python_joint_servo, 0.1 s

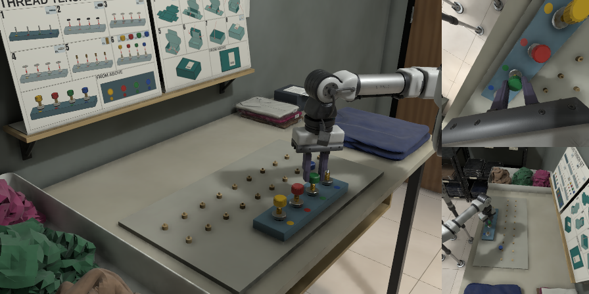R joints 71 88 -89 138 -91 92 98, 566 -12 90, 1 0 -100, 52 86 0, 26. Torso joints 631. Base. Camera -42 793 597, 70 -59 -40, -64 -77 0
arm.servo_j([1.236, 1.536, -1.550, 2.407, -1.588, 1.612, 1.713])
arm.gripper.move(0.026)
torso.move(0.631)
base.move(0.000, 0.000, 0.000)

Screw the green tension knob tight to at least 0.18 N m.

arm.servo_j([1.240, 1.524, -1.557, 2.408, -1.600, 1.611, 2.185])
arm.gripper.move(0.016)
torso.move(0.634)
